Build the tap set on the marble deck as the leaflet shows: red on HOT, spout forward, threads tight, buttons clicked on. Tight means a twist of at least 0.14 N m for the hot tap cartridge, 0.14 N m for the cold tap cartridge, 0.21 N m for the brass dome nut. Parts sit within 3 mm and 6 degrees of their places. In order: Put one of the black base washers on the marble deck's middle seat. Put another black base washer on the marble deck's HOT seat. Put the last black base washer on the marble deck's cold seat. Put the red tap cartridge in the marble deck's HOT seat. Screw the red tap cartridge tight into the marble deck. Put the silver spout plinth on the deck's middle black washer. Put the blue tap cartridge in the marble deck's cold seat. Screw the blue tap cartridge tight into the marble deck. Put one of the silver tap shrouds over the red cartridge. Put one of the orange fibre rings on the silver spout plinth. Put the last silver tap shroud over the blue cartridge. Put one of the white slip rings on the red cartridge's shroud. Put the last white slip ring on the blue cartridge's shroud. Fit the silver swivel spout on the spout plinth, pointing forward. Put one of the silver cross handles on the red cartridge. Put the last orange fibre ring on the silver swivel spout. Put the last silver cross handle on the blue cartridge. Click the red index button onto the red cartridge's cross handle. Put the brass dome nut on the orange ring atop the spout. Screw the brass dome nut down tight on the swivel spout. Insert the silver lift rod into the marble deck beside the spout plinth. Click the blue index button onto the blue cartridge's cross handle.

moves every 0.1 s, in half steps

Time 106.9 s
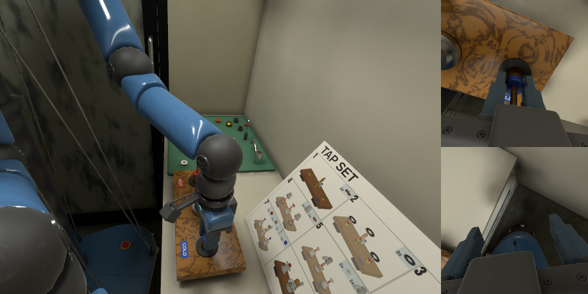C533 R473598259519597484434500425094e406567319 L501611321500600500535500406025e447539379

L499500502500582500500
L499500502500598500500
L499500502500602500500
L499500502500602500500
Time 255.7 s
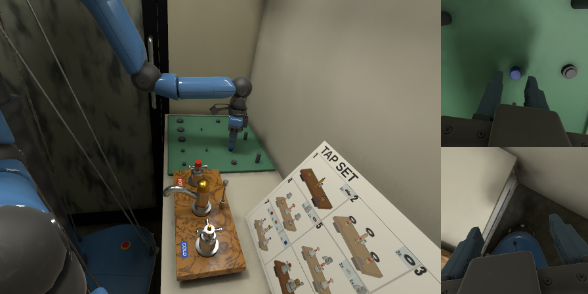C533 R473598259519597484434500425094e406567319 L520619435500600500491500400032e440559430

hold
hold
hold
L501516498
L501530498500502500500
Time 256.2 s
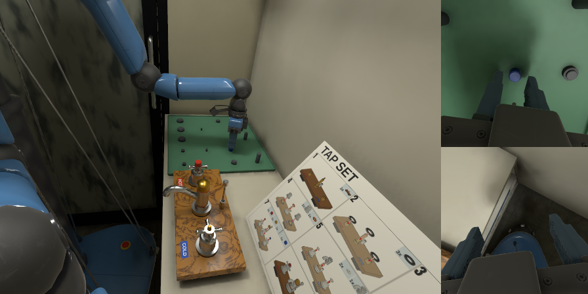C533 R473598259519597484434500425094e406567319 L520621435500600500491500400032e440559430

L501532498
L500528500498500499475
L500516500
L500504500500498500500
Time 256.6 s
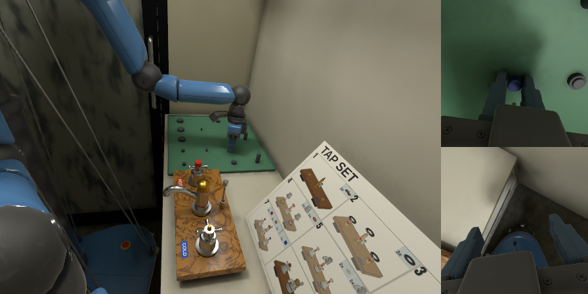C533 R473598259519597484434500425094e406567319 L520626434500600500490500400018e440559430

hold
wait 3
L500498500
L500492500
L500474500
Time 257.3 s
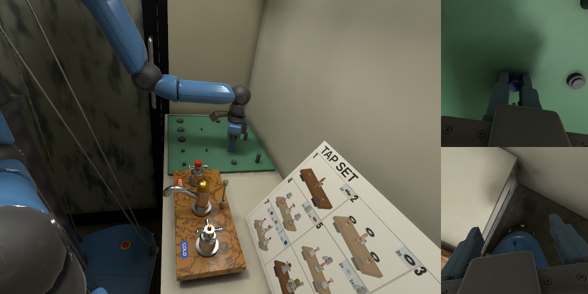C533 R473598259519597484434500425094e406567319 L520625434500600500491500400018e440559430

L499452498
L498432491500502500500
L497420482
L494418469500504500500
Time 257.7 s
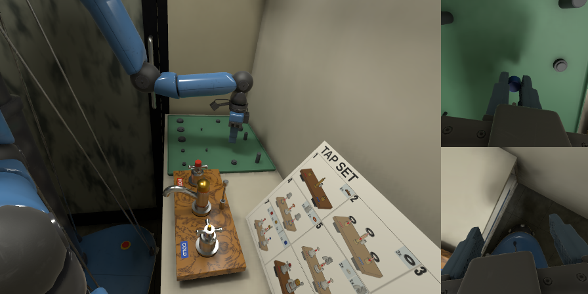C533 R473598259519597484434500425094e406567319 L519611432500600500490500400018e440559429

L492424456500506500500
L491434439500510500500
L488444426499512498500
L487458415498512493500
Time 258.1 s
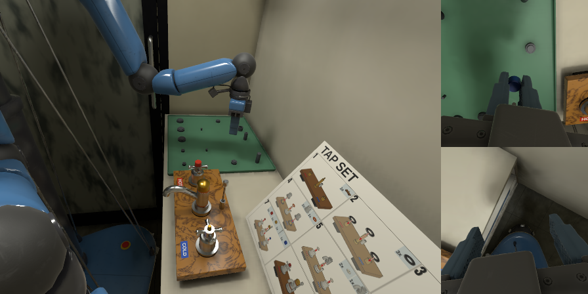C533 R473598259519597484434500425094e406567319 L517596420502600500483500401018e439559425

L485472408498512491500
L484482404499514496500
L483488401498516499500
L485490400498516499500
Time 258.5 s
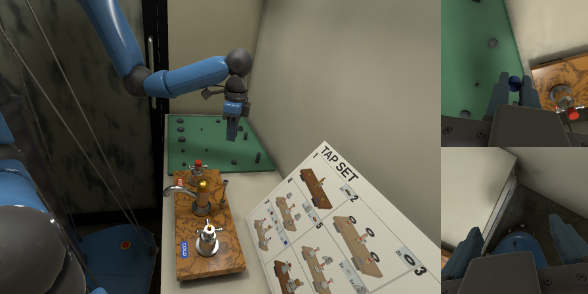C533 R473598259519597484434500425094e406567319 L514591398506600499473501404018e438560418

L484492399498514499500
L484492399500514500500
L483492401499514502500
L483492401499514502500
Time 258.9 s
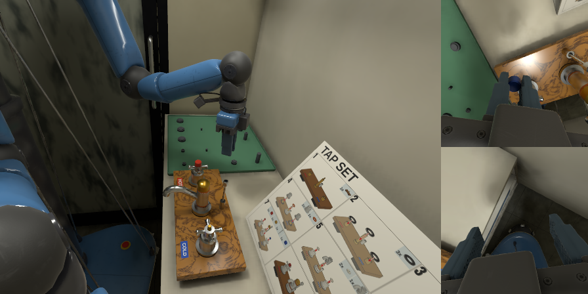C533 R473598259519597484434500425094e406567319 L511590379506600499463501407018e439558410

L481490401501516504500
L481490401502516507500
L482492403502514507500
L483492401501514504500
